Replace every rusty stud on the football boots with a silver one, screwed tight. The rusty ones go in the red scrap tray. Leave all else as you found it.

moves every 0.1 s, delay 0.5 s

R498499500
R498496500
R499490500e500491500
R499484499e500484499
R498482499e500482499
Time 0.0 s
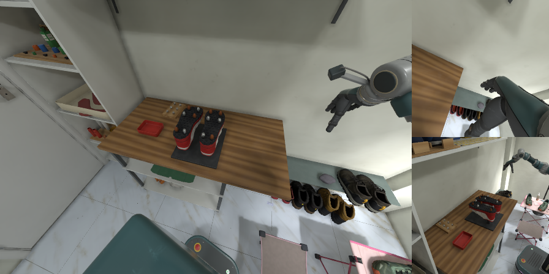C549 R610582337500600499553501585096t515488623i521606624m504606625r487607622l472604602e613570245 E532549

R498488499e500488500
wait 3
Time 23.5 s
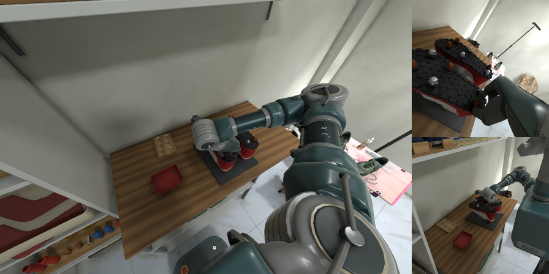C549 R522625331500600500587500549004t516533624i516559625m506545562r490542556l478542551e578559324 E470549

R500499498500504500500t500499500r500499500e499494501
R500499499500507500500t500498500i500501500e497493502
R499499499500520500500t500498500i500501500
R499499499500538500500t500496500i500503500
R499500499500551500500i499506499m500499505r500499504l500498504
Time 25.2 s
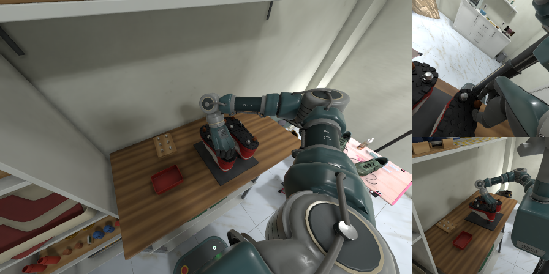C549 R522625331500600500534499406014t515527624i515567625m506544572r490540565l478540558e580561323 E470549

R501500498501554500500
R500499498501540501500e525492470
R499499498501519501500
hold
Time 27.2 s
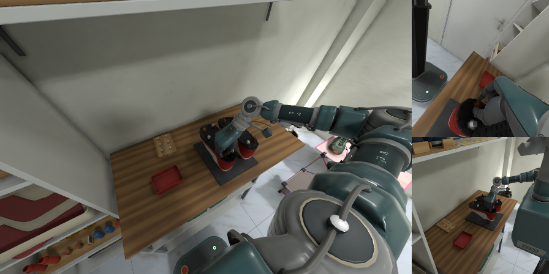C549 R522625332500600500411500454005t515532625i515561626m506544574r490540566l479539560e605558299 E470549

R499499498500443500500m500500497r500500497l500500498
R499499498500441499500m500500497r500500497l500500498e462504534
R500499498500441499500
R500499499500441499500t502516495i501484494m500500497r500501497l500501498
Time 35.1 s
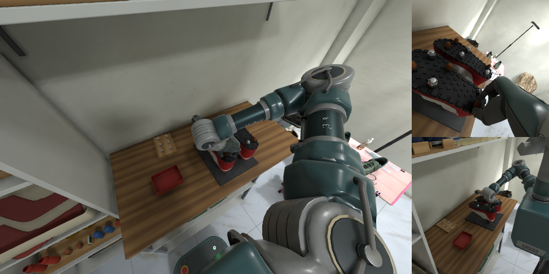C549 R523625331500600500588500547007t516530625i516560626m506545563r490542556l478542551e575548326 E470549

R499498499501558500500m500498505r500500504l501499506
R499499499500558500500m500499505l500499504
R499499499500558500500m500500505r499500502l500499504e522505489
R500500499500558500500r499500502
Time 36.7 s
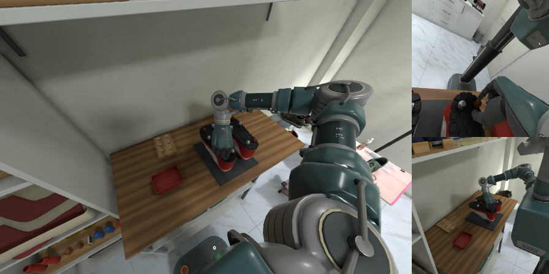C549 R522625331500600499499499400015t515526625i515567626m507544574r490540566l479539560e585554320 E470549

R500499499500495500500t501512496i502486495m500500497r500500497l501500498
R499499498500490500500t502517494i503481493
R499499498500482500500m500500497r500500497l501500497e488497508
R500499498500474500500m500500497r500500497l501500497
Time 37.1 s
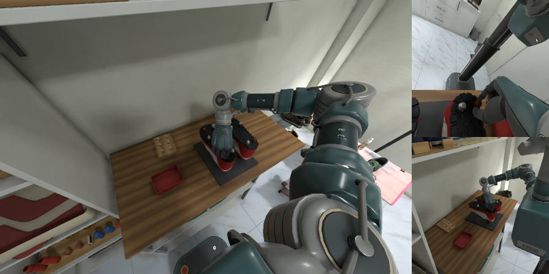C549 R522626331500600500493500400005t515532625i516561627m506544574r490540566l479539560e586555319 E470549

R500499498501464500500t501517494m500500497
R500499498500456500500m500500497r500500497l500500498e478495513
R500499499500451499500m500500497l500500498
R500498499500451499500m500500497r500501497l500501498
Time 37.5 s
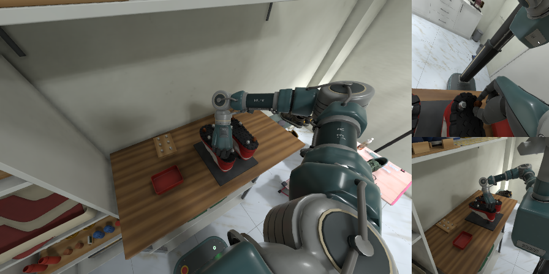C549 R522626331500600500499500400004t515533624i516559626m507544572r490540564l479539558e585554320 E470549

R500498499500451500500
R500498499500451500500m500500497r500501498l500501498e491494504
R500498499500451500500
R500498498500453500500
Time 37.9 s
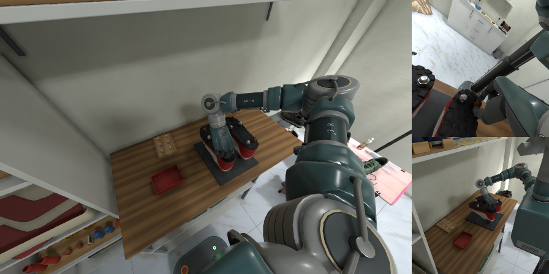C549 R522625331500600500544500410004t515533624i516559626m507544569r490540561l479539555e578553324 E470549

R500497498500459499500m500501498r500501499l500501499e502495499
R500496498501468499500
R499491499501481500500
R499487498r499501499
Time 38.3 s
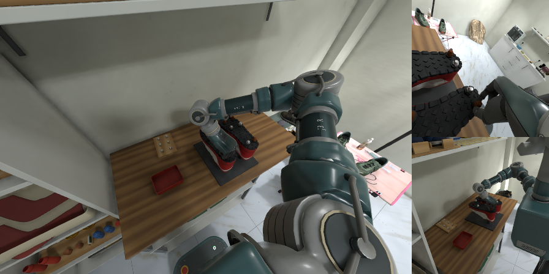C549 R522625331500600500591500459004t515533624i516559626m507544565r490541558l479540553e572551328 E470549

R500486499
R500488498
hold
R499497498
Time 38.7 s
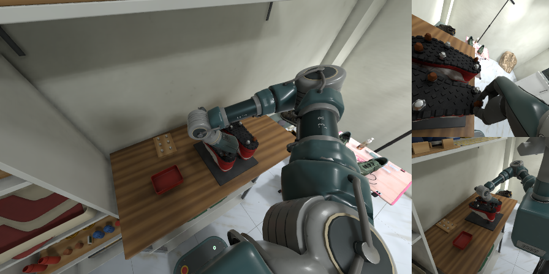C549 R522624331500600500599500516004t515534624i516559626m507545563r490542556l478541551e572549328 E470549

hold
hold
R500499499
R499498499e503504498
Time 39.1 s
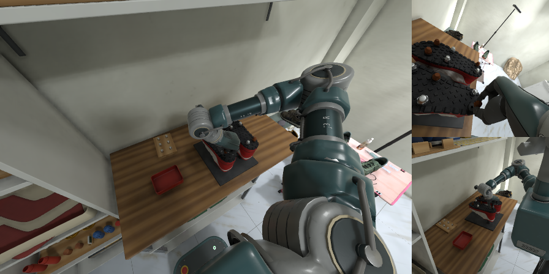C549 R522619331500600500597500522004t515534624i516559626m507545562r490543556l478541551e573547326 E470549

R492495498500499500500e495497501
R483492496500497500500t503517494e484488505
R468492494500496500500e465478511
R456498492500495499500e450479514
R448507491500495499500e441489515
R447515491500495500500e443501513
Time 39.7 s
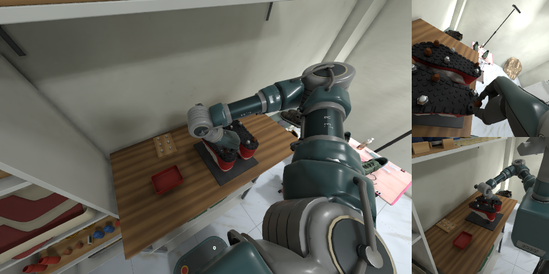C549 R522618331500600500598500522004t515534624i516559626m507545562r490543556l478541551e574546326 E470549

R450524491500494501500e445511510
R453529492500494501500e446515506
R455533491500494501500e448521503
R455535492500495501500e450525500
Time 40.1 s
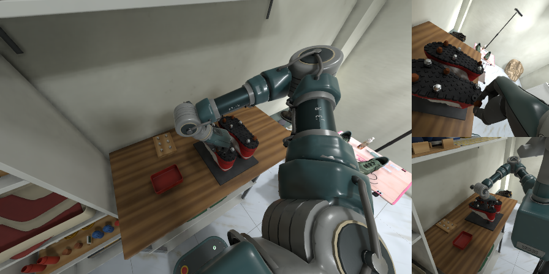C549 R511615329500600500596500527004t515534624i516559626m507545562r490543556l478541551e560539330 E470549

R456535492500495501500e453526497
R456535492500495501500
R456535492500494501500
R456535492500494500500
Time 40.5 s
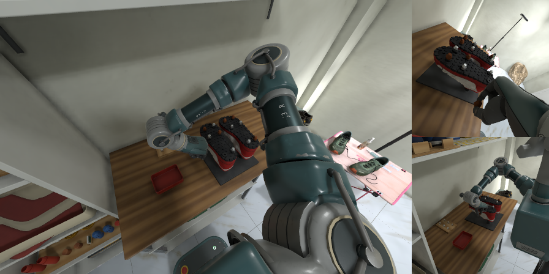C549 R491623327501600500594499534004t516534624i516559626m507545562r490543556l478541551e537541335 E470549

R457534493501494500500e461534485
R459532493501495501500e466531484
R467526494500495501500
R476518495500496501500
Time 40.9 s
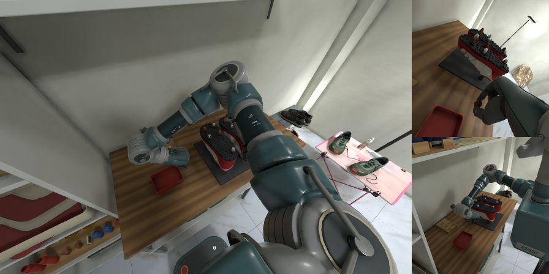C549 R473638324500600500591500541004t516534624i516559626m507545562r490543556l478541551e517551334 E470549

R488509497
hold
hold
hold
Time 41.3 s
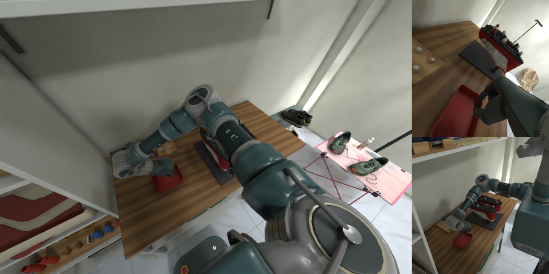C549 R456652322501600500588499548004t516534624i516559626m507545562r490543556l478541551e500564328 E470549

hold
hold
R499500500
hold
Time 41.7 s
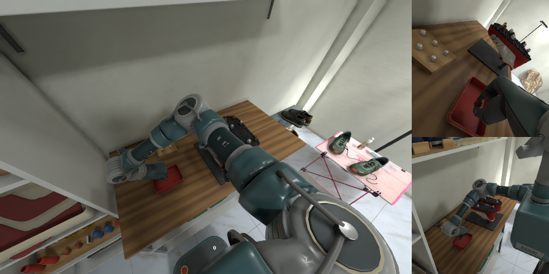C549 R450657321500600500586500551004t516534624i516559626m507545562r490543556l478541551e495567325 E470549

hold
hold
R501508497
R501516497
R501519496
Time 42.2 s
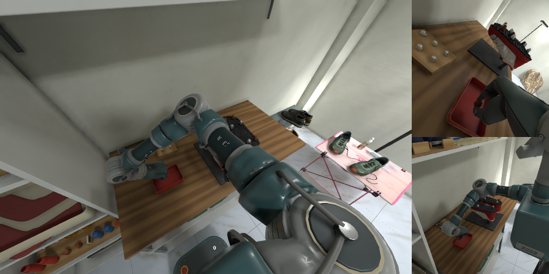C549 R450656321500600500586500551004t516534624i516559626m507545562r490543556l478541551e495567325 E470549

R501516497
R501512497
R501509498
hold
hold
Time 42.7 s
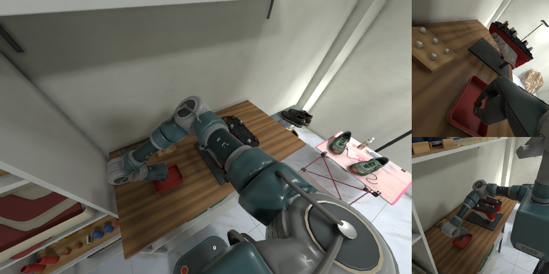C549 R450660321500600500586500551004t516534624i516559626m507545562r490543556l478541551e494569324 E470549

hold
R500499499501499500500t501512496i502486495
R500499499501498500500t501504499i501495499
R499498499500497500500t500499500i500501500
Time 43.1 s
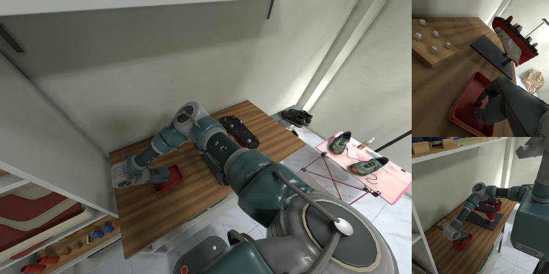C549 R450665320500600500586500551004t516534624i516559626m507545562r490543556l478541551e494573323 E470549

R499496499t500499500i500501500
R500489499500499500500t500499500i500502500
R501481500t500498500i499502500
R500471507t500495500i499506500m500500502r500499501l500499501
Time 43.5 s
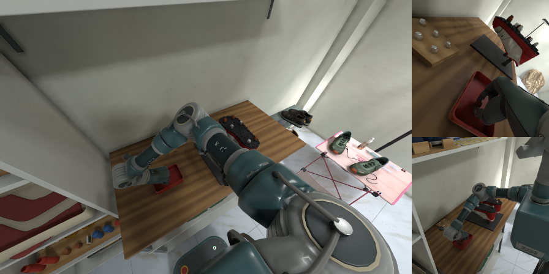C549 R450666320500600500586500552005t515533624i516559626m507545562r490543556l478541551e494573323 E470549

R500468517500499500500t500490500i500510499m500497504r501497503l501498503
R500477533500492500500t500491500i500510499m500499505r500498506l501498505
R501491547500485499500m499499507
R500500555500477499500m499500506r500500503e519494509
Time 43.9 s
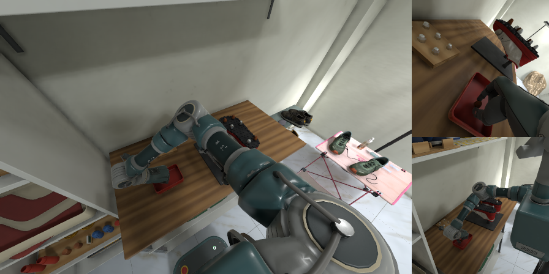C549 R450663320500600500584500554008t515531624i516562626m507545562r490543556l478541551e494572323 E470549

R500501557500472500500m500500506r500500502l500500502e529506512
R500502556500469500500m500500502r500500502e532509512
R501502555500469501500m500500502r500500502l500500502
R500501550501469501500r500500502
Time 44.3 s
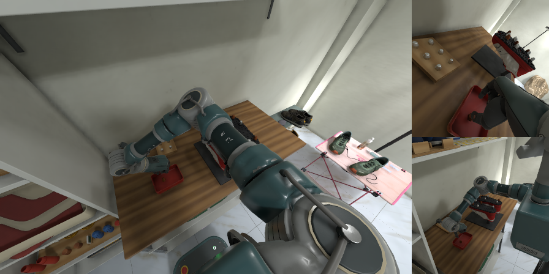C549 R450653330500600500580500559021t515522624i515572625m507544567r490540561l479539555e498564327 E470549

R500502544501469501500r500500502l501500502
R499504532501473500500
R500505521501479500500r500500501
R499504509501488501500
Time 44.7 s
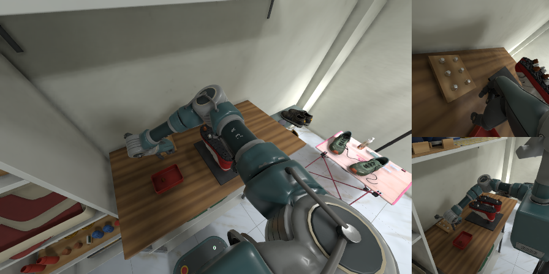C549 R450653352500600499552500585023t515520624i515574625m506543573r490540563l478539557e507564331 E470549

R500501502500495501500
R499500498
hold
hold
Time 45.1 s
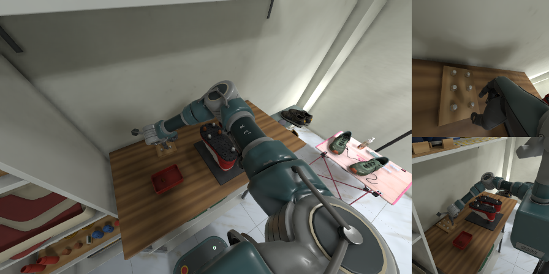C549 R451655369501600500515500599024t515520624i515574625m506543574r490540566l479539560e516562333 E470549

hold
R500508498t500503500i500498500
R500516496500501500500t500505500i500496500
R500519496t500505500i500496500
R499514497501501500500t500505500i500496500
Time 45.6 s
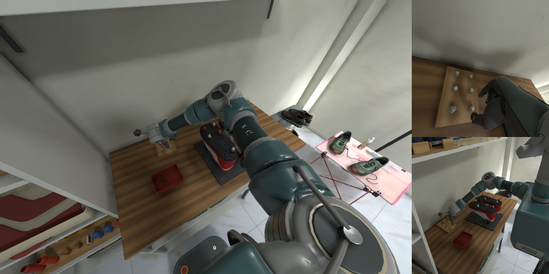C549 R450656370500600500508500600024t515520624i515574625m506543574r490540566l479539560e518562334 E470549

R499508498t500504500i500496500
R500504498t500504500i500496500
Rt500504500i500496500
R500500499t500504500i500496500
R500500499t500504500i500496500
